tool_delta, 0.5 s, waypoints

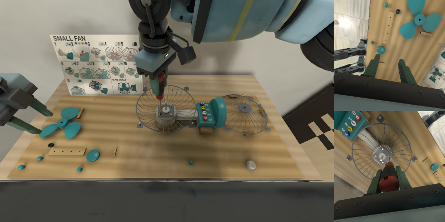R -22 256 274, 0 100 0, -51 0 -86, 33. L -352 288 169, 0 100 -1, 1 1 100, 46. Base. Head 0 55. Camera 515, 0 82 58, 100 0 0

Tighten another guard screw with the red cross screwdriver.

R499502504499500634467 L500500500
